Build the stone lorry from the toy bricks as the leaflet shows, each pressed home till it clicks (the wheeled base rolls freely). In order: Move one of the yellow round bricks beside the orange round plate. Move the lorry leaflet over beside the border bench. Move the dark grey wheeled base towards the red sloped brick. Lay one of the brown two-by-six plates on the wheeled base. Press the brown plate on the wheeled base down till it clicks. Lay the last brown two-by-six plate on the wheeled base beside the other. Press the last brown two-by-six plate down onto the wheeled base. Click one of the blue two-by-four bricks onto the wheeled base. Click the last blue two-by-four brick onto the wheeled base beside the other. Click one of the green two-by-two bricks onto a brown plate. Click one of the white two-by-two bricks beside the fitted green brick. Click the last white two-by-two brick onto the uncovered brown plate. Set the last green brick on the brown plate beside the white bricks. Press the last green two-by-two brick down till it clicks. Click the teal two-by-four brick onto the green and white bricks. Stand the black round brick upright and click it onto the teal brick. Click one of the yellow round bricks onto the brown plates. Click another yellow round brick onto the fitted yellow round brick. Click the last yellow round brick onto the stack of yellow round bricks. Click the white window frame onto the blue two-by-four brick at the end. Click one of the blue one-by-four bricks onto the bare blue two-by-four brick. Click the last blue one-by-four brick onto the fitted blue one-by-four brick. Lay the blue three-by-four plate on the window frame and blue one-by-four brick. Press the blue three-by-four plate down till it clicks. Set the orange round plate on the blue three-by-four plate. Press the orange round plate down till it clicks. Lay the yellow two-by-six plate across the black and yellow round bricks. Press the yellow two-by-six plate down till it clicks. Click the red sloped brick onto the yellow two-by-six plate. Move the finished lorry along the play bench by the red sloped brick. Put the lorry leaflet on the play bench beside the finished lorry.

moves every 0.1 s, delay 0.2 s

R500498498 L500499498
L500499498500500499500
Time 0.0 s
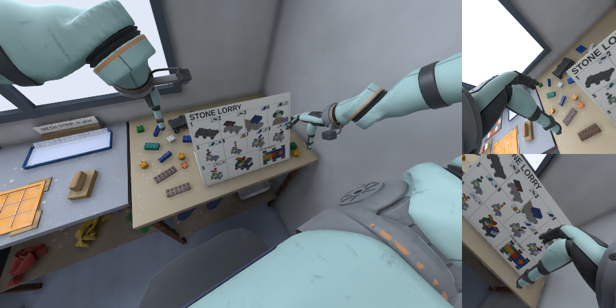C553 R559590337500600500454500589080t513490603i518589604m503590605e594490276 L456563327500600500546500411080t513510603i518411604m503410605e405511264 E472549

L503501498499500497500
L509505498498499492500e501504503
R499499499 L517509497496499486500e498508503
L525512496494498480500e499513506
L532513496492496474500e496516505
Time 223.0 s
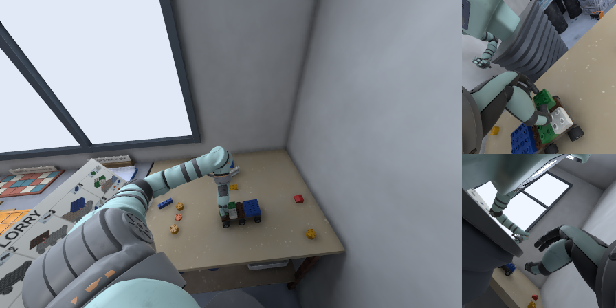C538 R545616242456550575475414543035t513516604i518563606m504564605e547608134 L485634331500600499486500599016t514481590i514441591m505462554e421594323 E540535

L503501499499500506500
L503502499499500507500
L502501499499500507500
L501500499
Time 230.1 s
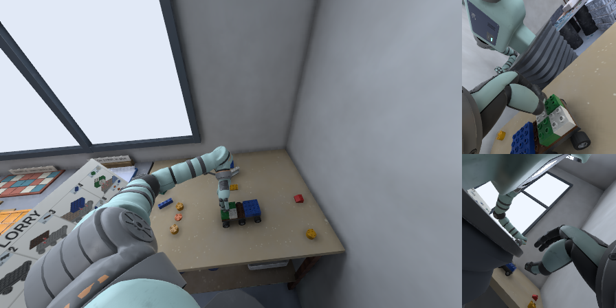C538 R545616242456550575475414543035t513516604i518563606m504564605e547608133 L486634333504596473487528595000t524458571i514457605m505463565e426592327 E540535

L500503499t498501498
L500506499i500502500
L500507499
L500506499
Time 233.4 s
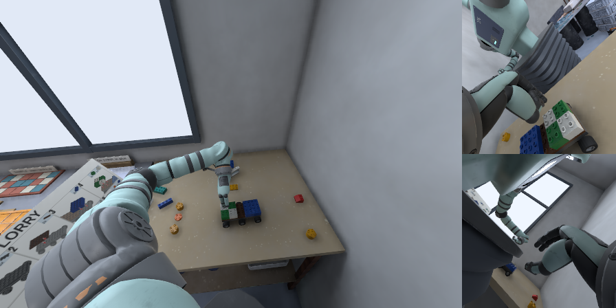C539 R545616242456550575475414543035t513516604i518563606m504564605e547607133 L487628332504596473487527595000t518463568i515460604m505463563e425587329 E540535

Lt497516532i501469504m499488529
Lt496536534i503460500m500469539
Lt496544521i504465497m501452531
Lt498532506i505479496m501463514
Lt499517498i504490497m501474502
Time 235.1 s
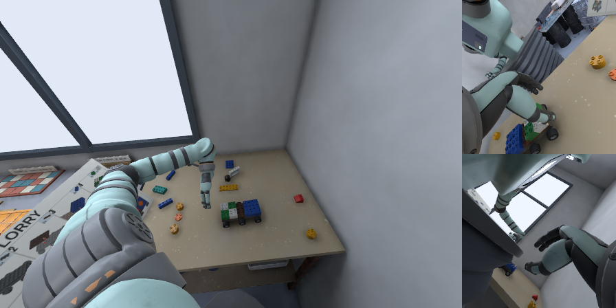C538 R545616242456550575475414543035t513516604i518563606m504564605e547607133 L467629341502599485491515598048t513490605i520430605m505429605e413579326 E540535

L452505520506506502500t500496500i500502500m500502500
L452507520505507501500t500501500i500501500m500501500e491492495
L452509521504508501500e494492497
L453510521503509501500e499496501
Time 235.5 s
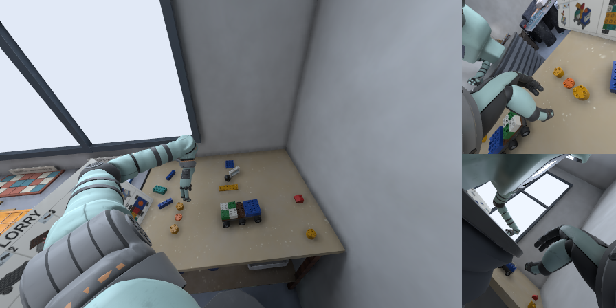C538 R545616242456550575475414543035t513516604i518563606m504564605e547607134 L445632351501600496498504600040t513486605i520433605m505432605e405574321 E540535

L454511521501510501500t500502500e503502502
L454512521501510500500e506507503
L454513522501510501500e511512506
L456512520501510501500e514517506
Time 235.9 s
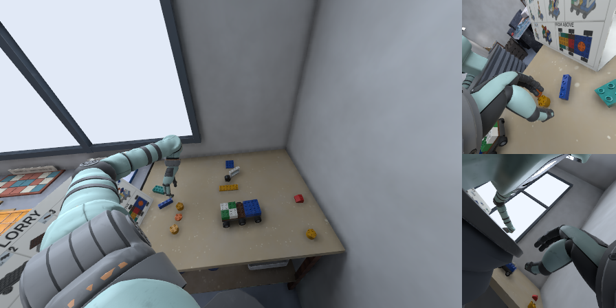C538 R545616242456550575475414543035t513516604i518563606m504564605e548607133 L424637361501600499511500599040t513487605i520434605m505434605e404572321 E540535

L461510518501509501500
L472508512501507501500
L483505507500504501500
L492502503500502501500
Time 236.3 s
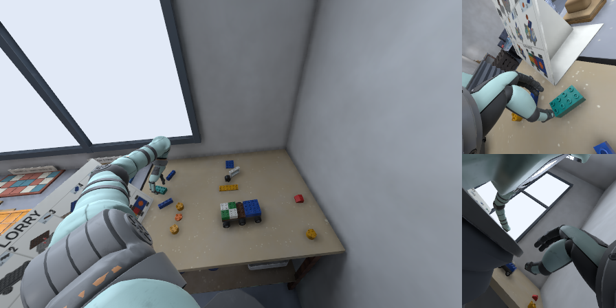C538 R545616242457550575475414543035t513516604i518563606m504564605e548608133 L405642370501600500525500597041t513487605i520434605m505434605e411578324 E540535

hold
hold
hold
hold
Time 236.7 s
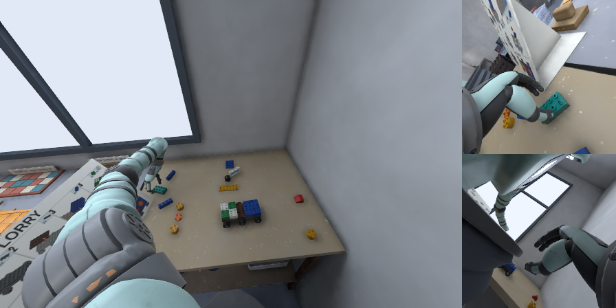C539 R545616242456550575475414543035t513516604i518563606m504564605e547607133 L400644372501600500529500596041t513488605i520434605m505434605e414581326 E540535

hold
hold
L501498500
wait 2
L503499502
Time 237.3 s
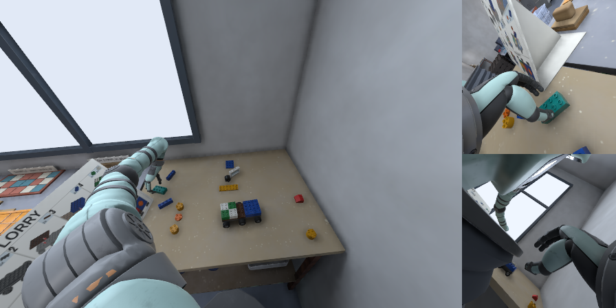C538 R545616242456550575475414543035t513516604i518563606m504564605e548608133 L400644373501600500529500596041t513488605i520434605m505434605e414581326 E540535

L505501504501501501500
L504507503
L502512501500500500500
L501511500
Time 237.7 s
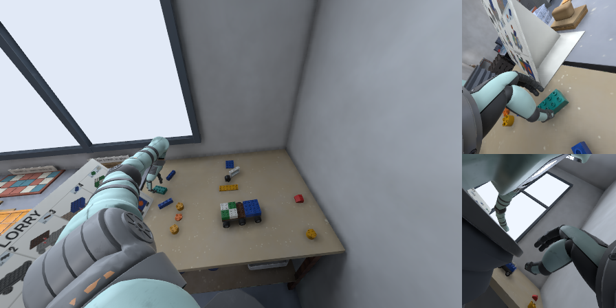C538 R545616242457550575475414543035t513516604i518563606m504564605e548608133 L401645374501600500529500596041t513488605i520434605m505434605e416581327 E540535

L501507499
L500503499
hold
hold
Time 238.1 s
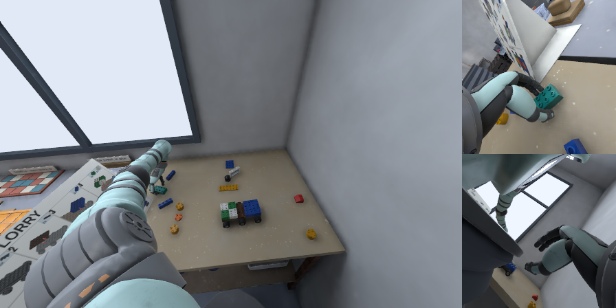C539 R545616242456550575475414543035t513516604i518563606m504564605e547607133 L401650374500600500529500596041t513488605i520434605m505434605e421584328 E540535

Lt500497500i500503500m500503500
Lt500495500i500505500m500505500
Li500505500
Lt500495500i500506500m500505500
Lt500496500i500506500m500505500
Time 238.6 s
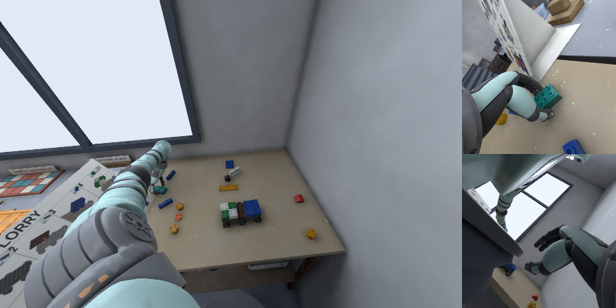C538 R545616242456550575475414543035t513516604i518563606m504564605e547608133 L401651374500600500529500596037t513486605i520436606m505436605e421584329 E540535

Lt500496500i500506500m500505500
Lt500499500i500501500m501500500
Lt500492498i500503499m500502499
L501498499t501485496i499506498m500505498
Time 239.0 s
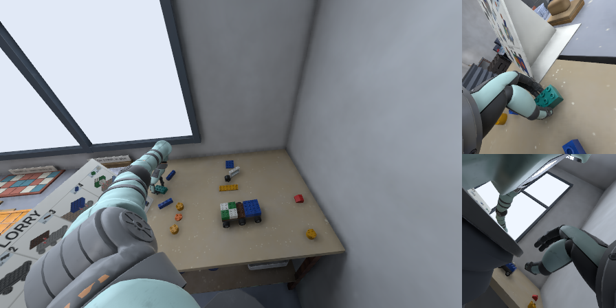C538 R545616242456550575475414543035t513516604i518563606m504564605e547608133 L401650374500600500529500596029t513483605i520441606m505440605e421584329 E540535

Lt501482495i499508497m500507497
Lt501484496i499509498
Lt501484496i499510498m500509497
hold
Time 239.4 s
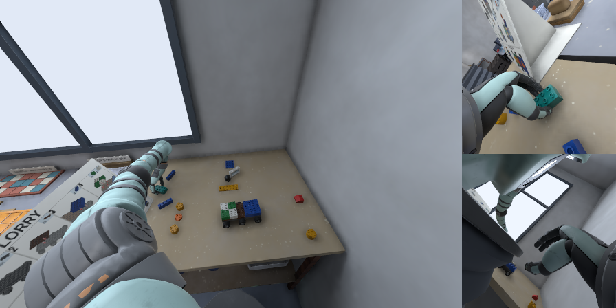C538 R545616242456550575475414543035t513516604i518563606m504564605e547608133 L401650374500600500529500596027t513481604i520441606m505441605e421584329 E540535

Lt502484496m499508498
hold
L500497499
L500491499
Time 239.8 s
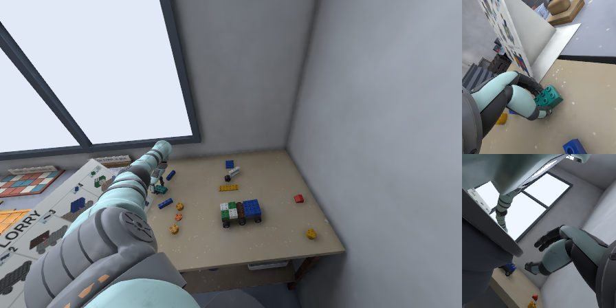C538 R545616242456550575475414543035t513516604i518563606m504564605e547608133 L401650374500600500529500596026t513481604i520442606m506441605e421584329 E540535

L502485498500499500500
L510481495500494500500
L518480492501488500500e480484494
L525484489500484500500
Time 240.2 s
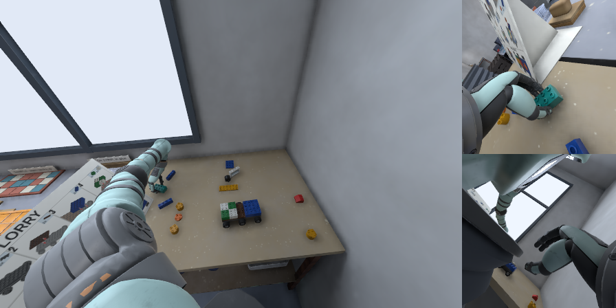C539 R545616242456550575475414543035t513516604i518563606m504564605e547607133 L401648374500600500529500596026t513481604i520442606m505441605e419583327 E540535

L528488486499482499500
L530490486500481499500
L530490486500480499500
L529491486499480499500
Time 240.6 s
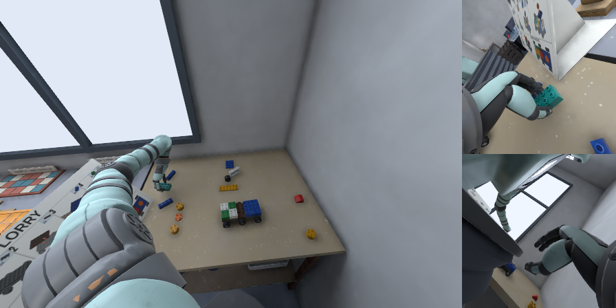C538 R545616242456550575475414543035t513516604i518563606m504564605e548608134 L412641370499600501507499600026t513481604i520442606m505441605e411577325 E540535

L530491487499480499500
L530490487500481499500e489496492
L530491487500481499500
L530491487500480499500
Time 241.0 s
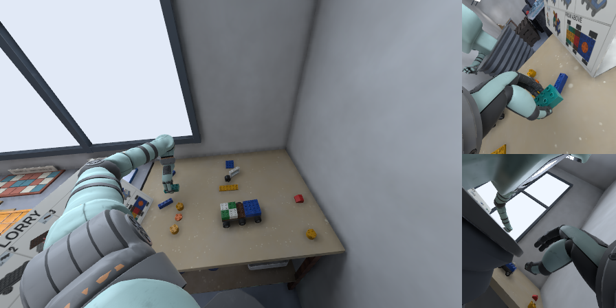C538 R545616242456550575475414543035t513516604i518563606m504564605e548608133 L423638365499600500482500598026t513481604i520442606m505441605e406572322 E540535

L530491487500480499500
L530492487500480499500
L530493487500480499500
L530494487500481499500
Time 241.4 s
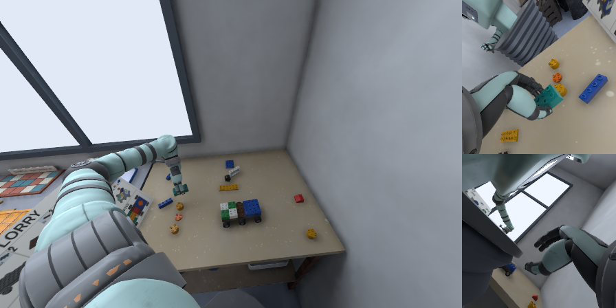C539 R545616242456550575475414543035t513516604i518563606m504564605e548607133 L437634359499600500451499587026t513481604i520442606m505441605e401570318 E540535

L529494488500481499500
L530495488500480499500
L530496487500480499500
L530496487500481500500
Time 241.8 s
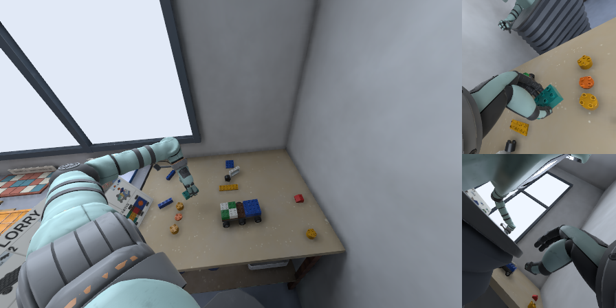C539 R545616242456550575475414543035t513516604i518563606m504564605e548607133 L450632353499600500428500570026t513481604i520442606m505441605e397568315 E540535

L530496488501481500500
L530497488501480499500
L530497488500480499500
L530497488500481499500
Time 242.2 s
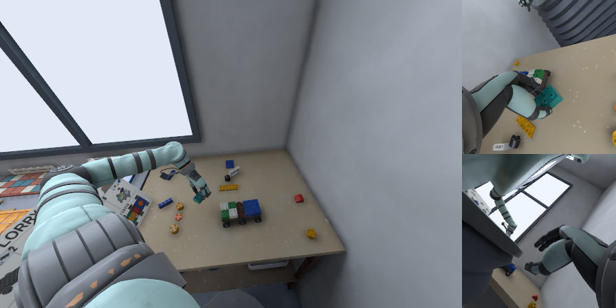C539 R545616242456550575475414543035t513516604i518563606m504564605e548607133 L463631348499600500411499546026t513481604i520442606m505441605e395568312 E540535

L530498488501481499500
L530498488501480499500
L530497488501481499500
L528497489501482499500
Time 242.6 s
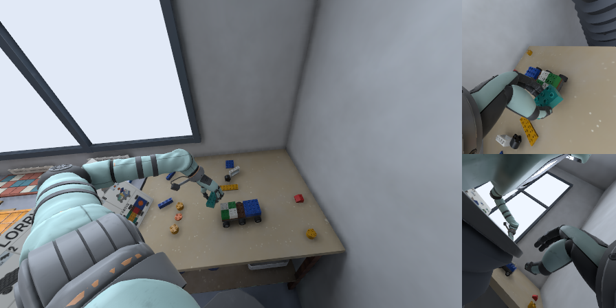C539 R545616242456550575475414543035t513516604i518563606m504564605e547607133 L475631342499600500402499518026t513481604i520442606m505441605e395567312 E540535

L525498490500484499500
L517501493500489499500
L509504496500494499500
L504503498
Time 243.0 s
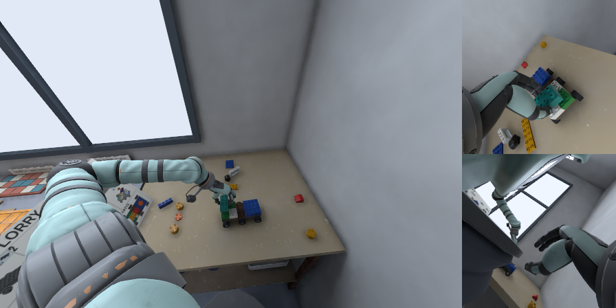C538 R545616242456550575475414543035t513516604i518563606m504564605e547607134 L487630338499600500400499491026t513481604i520442606m505441605e398567316 E540535

L501500499
hold
hold
hold
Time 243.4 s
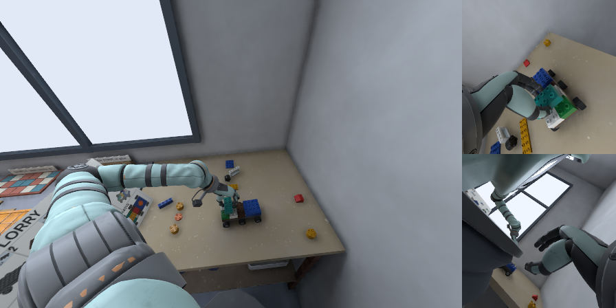C539 R545616242456550575475414543035t513516604i518563606m504564605e547607133 L490632337500600500401500486026t513481604i520442606m505441605e399570316 E540535

L501501499500499499500
L501503498500498499500
L500504498
L500504499
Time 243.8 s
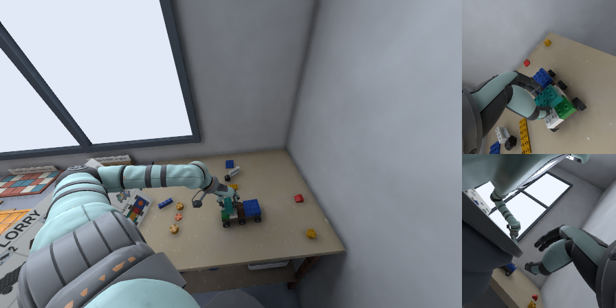C539 R545616242456550575475414543035t513516604i518563606m504564605e547607133 L490633336501600500401501485026t513481604i520442606m505441605e398571316 E540535

L500503500
L500502499
hold
hold
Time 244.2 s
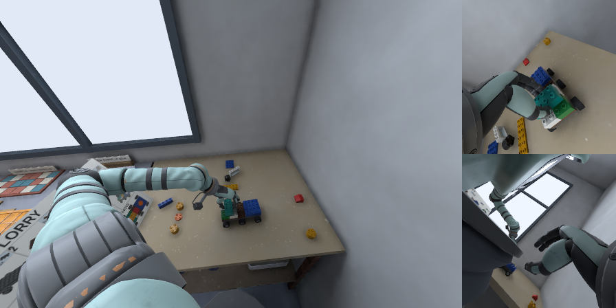C539 R545616242456550575475414543035t513516604i518563606m504564605e547607133 L490635336501600500401501484026t513481604i520442606m505441605e399573315 E540535

hold
hold
hold
L500500499t503476493i498514496m500512496
L500501499t504471490i498516495m500514495
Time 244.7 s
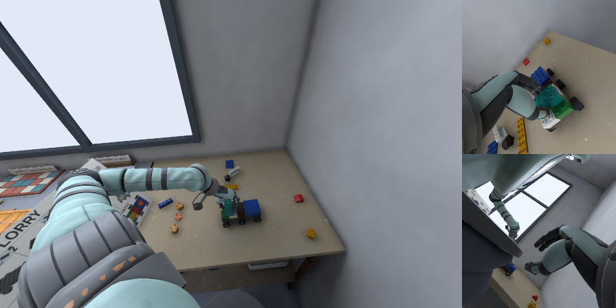C539 R545616242456550575475414543035t513516604i518563606m504564605e547607133 L490635336501600500401501484026t513481604i520442606m505441605e398573315 E540535

L500503499t504470489i498517494
L500506499
L500508499i498516495
L500510499
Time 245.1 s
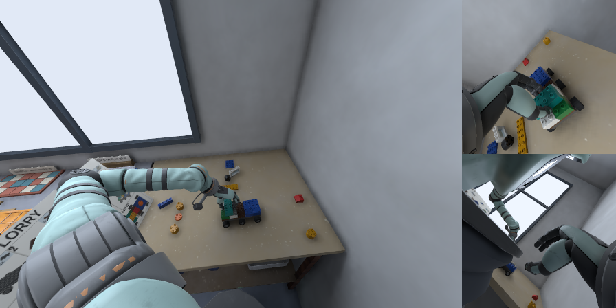C538 R545616242456550575475414543035t513516604i518563606m504564605e547607134 L490635336501600500401501484025t513481604i520443605m506442605e399574315 E540535

L500511500t503470489
L499512500
hold
L498512499499500500500
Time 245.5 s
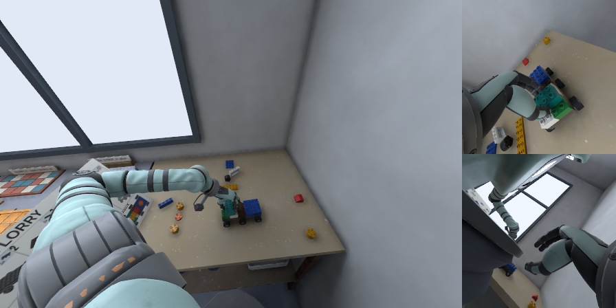C538 R545616242456550575475413543035t513516604i518563606m504564605e547608134 L490636337501600500401501484025t513481604i520443605m506442605e399575315 E540535

hold
hold
hold
hold
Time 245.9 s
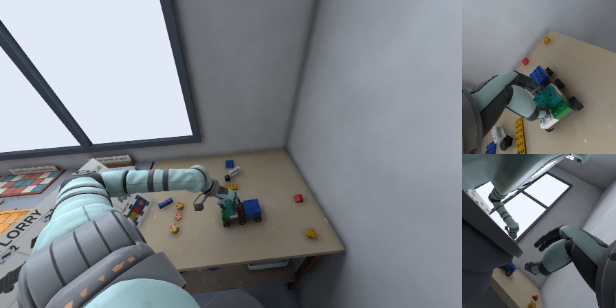C538 R545616242456550575475413543035t513516604i518563606m504564605e547608134 L490636337501600500401501484025t513480604i520443605m506442605e399575316 E540535

L500506500500500500500t502483496i499509498m499508498
L500500500t500498500i500501500m500501500
L501499499t500501500i500499500m500499500
Lt500501500i500498500m500498500
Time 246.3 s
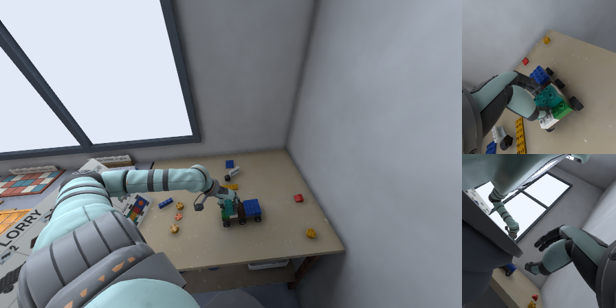C538 R545616242456550575475413543035t513516604i518563606m504564605e547607134 L490636337501600500401501484026t512481604i520443605m505442605e399575315 E540535

Lt500501500i500498500m500498500
Lt500502500i500497500m500498500
L500499500t500506500i500493500m500494500
Lt501506500i500494500
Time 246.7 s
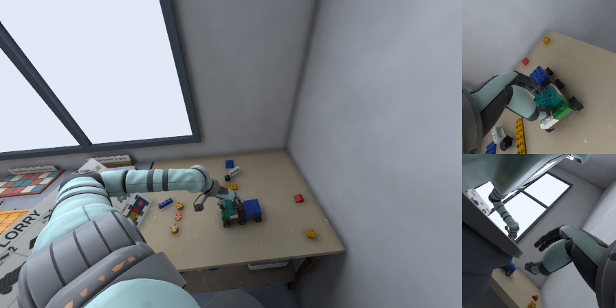C539 R545616242456550575475414543035t513516604i518563606m504564605e547607133 L490636336501600500401501484031t512483604i520440605m505440605e399575315 E540535

Lt501506500
hold
hold
Lt501500500
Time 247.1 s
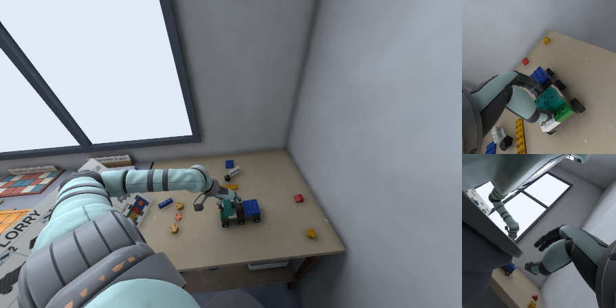C539 R545616242456550575475414543035t513516604i518563606m504564605e547607133 L490636336501600500401501484042t513489604i520434605m505434605e399574315 E540535

Lt500499500
hold
Lt500498500
hold
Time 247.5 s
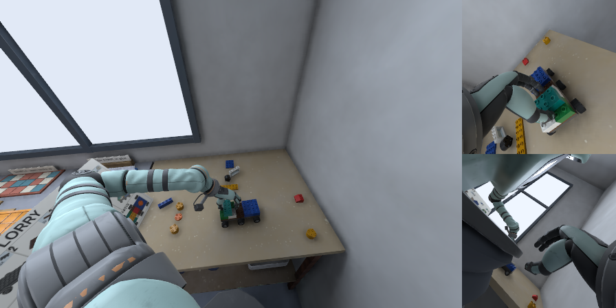C538 R545616242456550575475414543035t513516604i518563606m504564605e547607133 L490636336501600500401501484043t513490604i520434605m505434605e399575315 E540535

Lt500498500
hold
Lt499498500
hold
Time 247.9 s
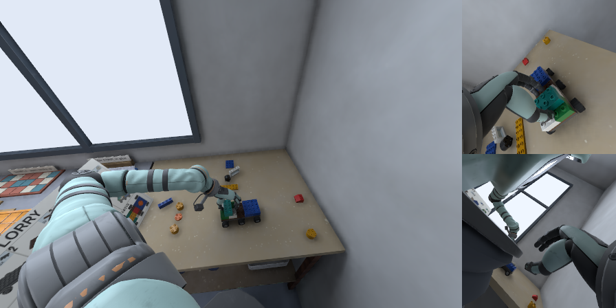C538 R545616242456550575475414543035t513516604i518563606m504564605e547607134 L490636336501600500401501484042t513489604i520434605m505434605e399575315 E540535

hold
hold
hold
hold
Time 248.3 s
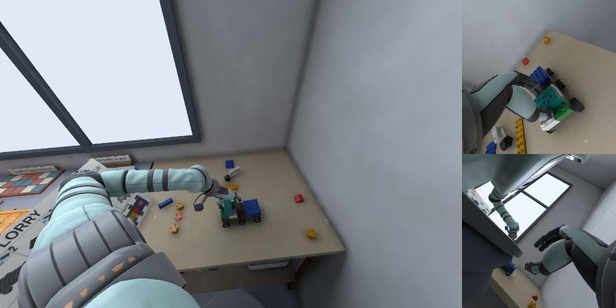C538 R545616242456550575475414543035t513516604i518563606m504564605e547607134 L490636336501600500401501484040t513487604i520434605m505434605e399575315 E540535

L500493499
L500488501
L498485511500503500500t500501500
L496486522500506500500e502486507
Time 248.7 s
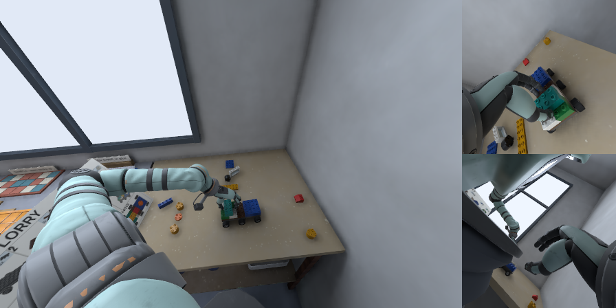C539 R545616242456550575475414543035t513516604i518563606m504564605e547607133 L490634336501600500401501484040t512487604i520434605m505434605e399574315 E540535

L494492535500508501500e507498508
L492500544500510501500e512508510
L491504547500512500500
L491506547501512500500
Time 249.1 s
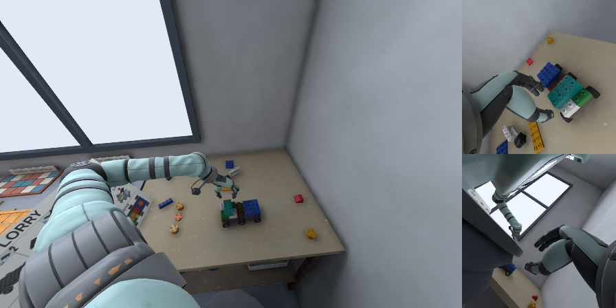C538 R545616242457550575475414543035t513516604i518563606m504564605e547608134 L488631346501600500400500492041t512487604i520434605m505434605e400570318 E540535

L491507546501511500500
L491509545501511501500
L491511545501511501500
L491512545501511501500
